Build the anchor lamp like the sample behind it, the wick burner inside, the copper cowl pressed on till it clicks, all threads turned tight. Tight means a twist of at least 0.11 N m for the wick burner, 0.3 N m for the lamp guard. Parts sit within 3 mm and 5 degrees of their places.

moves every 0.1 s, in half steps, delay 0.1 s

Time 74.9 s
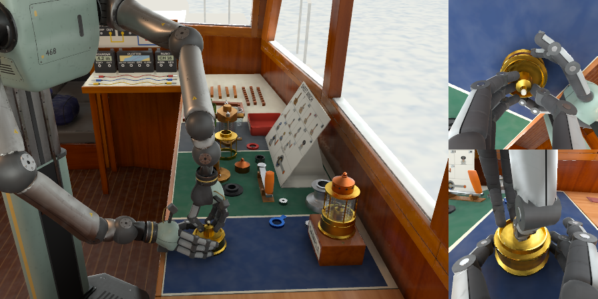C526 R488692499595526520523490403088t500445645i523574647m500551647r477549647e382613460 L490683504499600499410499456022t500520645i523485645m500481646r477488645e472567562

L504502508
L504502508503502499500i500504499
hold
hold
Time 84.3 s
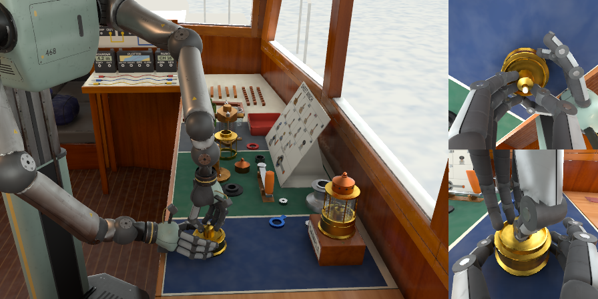C526 R488692499595526519522490403088t500446645i523574647m500551646r477549646e382614460 L489683504500600500422500437019t500521645i523484645m500484646r477492643e472568561

L504474501498496499500t500500499i500498500m500498500r500498500
L505450504498492499500t500501499i500496500m500497500r500496500
L508420520500488500500t500505499i500492500m500492500r500489501
L509404541500482500500t500509500i500489501m500489501r500483503
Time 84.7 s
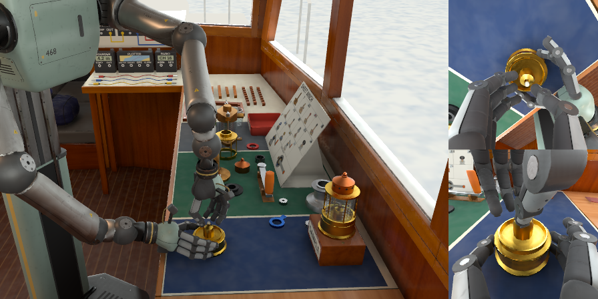C526 R488692499595526519522490403088t500446645i523574647m500551646r477549646e382613459 L490676504500600500424500435022t500522644i523481645m500482646r477490643e474564563

L518410574500480500500t500512501i500487501m500487501r500480503
L525430602500480500500t500513500i500487501m500487500r500481502
L529446616500478500500t500513500i500487501m500487500r500484501
L529458621500480500500t500513500i500487500m500487500r500486500
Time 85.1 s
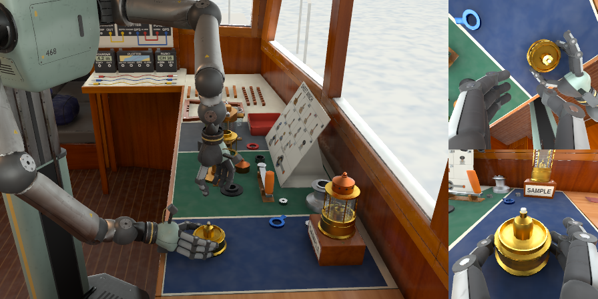C526 R488692499595526519522490403088t500446645i523574647m500551646r477549646e382613459 L495658521501600499434500424048t500534645i523467646m500468647r477469646e485551582

L529466621502480501500t500513500i500487500m500487500r500487500
L528470623502480501500t500513500i500487500m500487500r500487500
L528472623499480502500t500514500i500487500m500488500r500487500
L528476625499480502500m500490500r500490500
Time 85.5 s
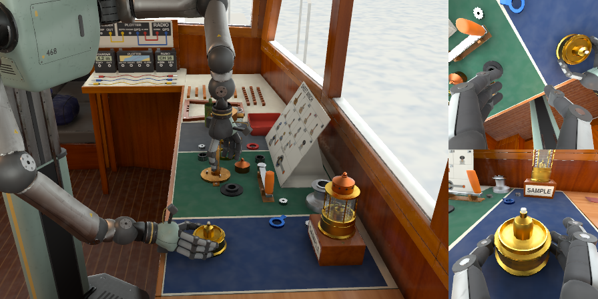C526 R488692499595526519522490403088t500446645i523574647m500551646r477549646e382613459 L501651548500600500447500415076t500548645i523452647m500453647r477454647e490545608

L528478623502480501500
L526480624502480501500r500497500e479484601
L525482621500480500500
L525484626500480500500
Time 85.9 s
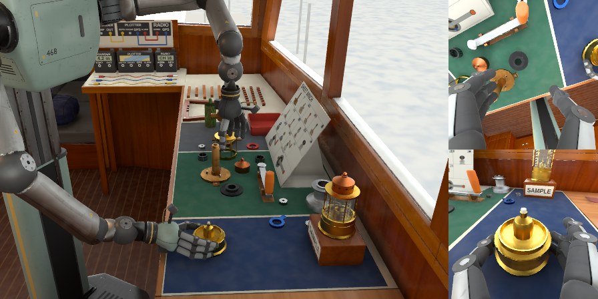C526 R488692499595526519522490403088t500446645i523574647m500552646r477549646e382613459 L507647575500600499461499408092t500556645i523446647m500446647r477446647e487542633

L525484626502480501500
L524486623502480501500
L522488623503480499500
L520490624503480499500e450504574
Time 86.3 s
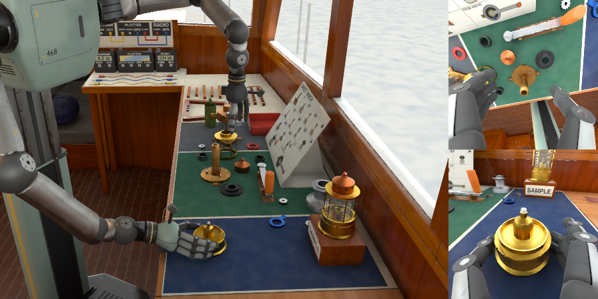C526 R488692499595526519522490403088t500446645i523574647m500552646r477549646e382614459 L512644602500600499475499403092t500556645i523446647m500446647r477446647e477542656

L518490623500480500500e453504562
L518490623500480500500
L516494627502480501500
L515496624502480501500
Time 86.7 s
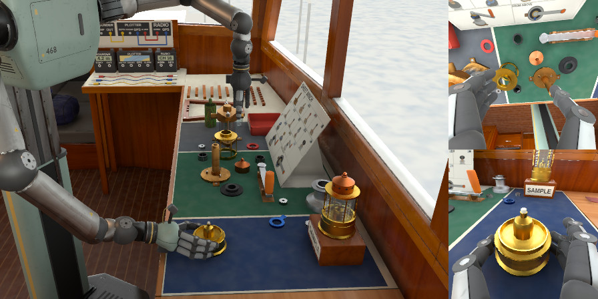C526 R488692499595526519522490403088t500446645i523574647m500552646r477549646e382613460 L516643630500600499490499400093t500556645i523446647m500446647r477446647e465543672

L513496624501480498500
L511498625501480498500
L509502624502480501500
L507504623502480501500
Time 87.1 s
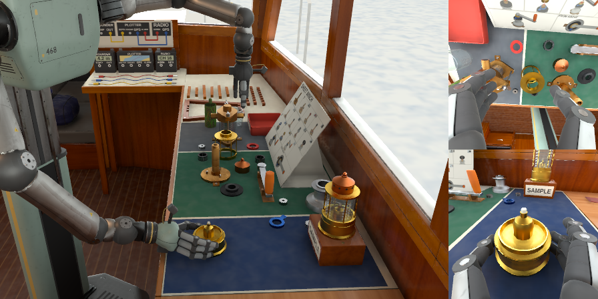C526 R488692499595526519522490403088t500446645i523574647m500552646r477550646e382613460 L519643658500600499505499400093t500556645i523446647m500446647r477446647e455547681

L503508624501480498500
L498514625501480498500
L493522621502480501500
L490528617502480501500
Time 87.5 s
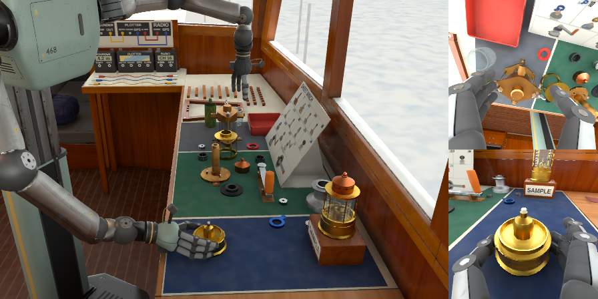C526 R488692499595526519522490403088t500446645i523574647m500552646r477550646e382613460 L519645686500600499521499402093t500556645i523446647m500446647r477446647e451549684

L488538612501480498500
L486548603501480498500
L486556588503482499500
L488560568501486498500
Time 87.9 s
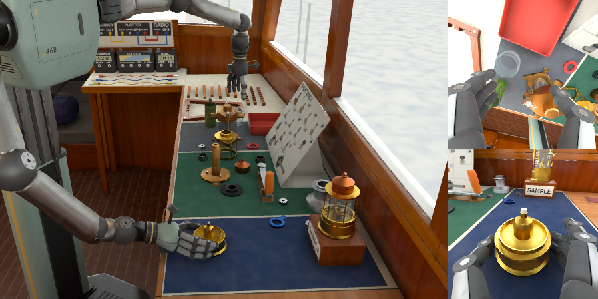C526 R488692499595526519522490403088t500446645i523574647m500552646r477550646e382613460 L517655711500600499535499406093t500556645i523446647m500446647r477446647e455551681

L489562549500486500500
L490560533500488500500
L494548517501492498500
L495532509501494498500
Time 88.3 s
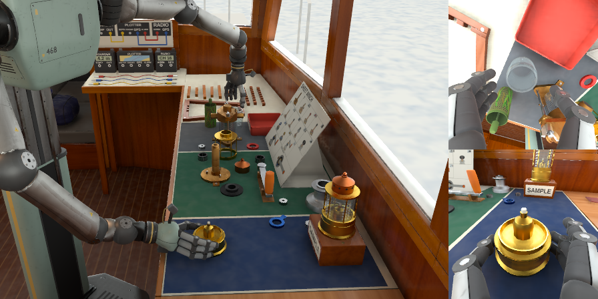C526 R488692499595526519522490403088t500446645i523574647m500552646r477550646e382613460 L515668721499600499543499410093t500556645i523446647m500446647r477446647e462560673

L496514501
L496502499
hold
hold
hold
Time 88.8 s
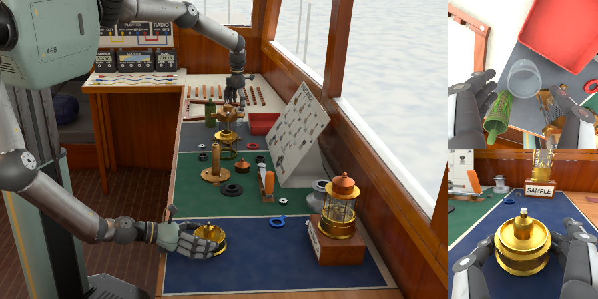C526 R488692499595526519522490403088t500446645i523574647m500552646r477550646e382613460 L515671722500600499545499411093t500556645i523446647m500446647r477446647e463564672

hold
hold
L497496497
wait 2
L496496499
hold
L493506495t500497500
L490524492t500493500i500502500m500502500r500502500
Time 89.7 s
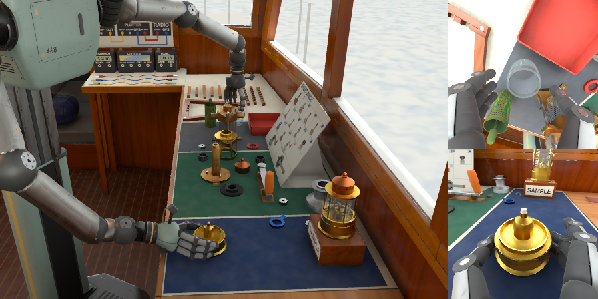C526 R488692499595526519522490403088t500446645i523574647m500552646r477550646e382613460 L515671721500600499545499411093t500556645i523446647m500446647r477446647e463564672

L490538492t500498500i500501500m500501500r500501500
L494546494t500497500i500502500
L497542497t500492500i500504500m500504500r500504500
L497532497t500486500i500508500m500507500r500507500e501538485
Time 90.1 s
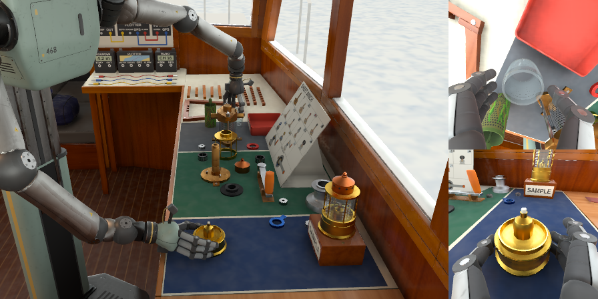C526 R488692499595526519522490403088t500446645i523574647m500552646r477550646e382613460 L514678720500600500545500411088t500552645i523446647m500447647r477447647e463569670

L494518498t500486500m500508501r500508501e503522492
L494506498t500507500i500498500m500499500r500498500
Lt500512500m500496500r500496500
Lt500514499i500495500m500495499
